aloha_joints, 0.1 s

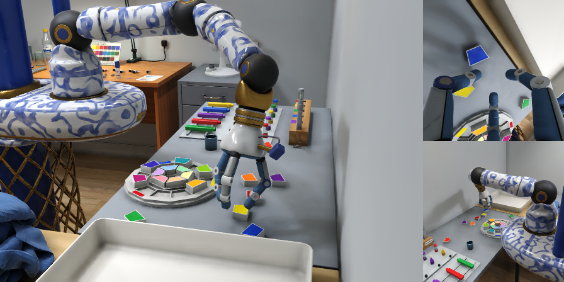R joints -7 80 -66 67 52 63 111, 566 -309 854, -14 -31 -94, -92 -31 24, 49, tips 0 -32 147, 28 16 147, -28 16 147. Torso joints 575. Base. Camera 716 -1038 1253, -24 91 -35, 97 25 -1
[-0.120, 1.401, -1.155, 1.178, 0.910, 1.097, 1.943, 0.34, 0.000, -0.032, 0.147, 0.028, 0.016, 0.147, -0.028, 0.016, 0.147, 0.575, 0.000, 0.000, 0.000]

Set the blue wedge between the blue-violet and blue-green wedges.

[-0.016, 1.499, -1.203, 0.895, 0.899, 1.185, 2.244, 0.35, 0.000, -0.032, 0.147, 0.028, 0.016, 0.147, -0.028, 0.016, 0.147, 0.575, 0.000, 0.000, 0.000]
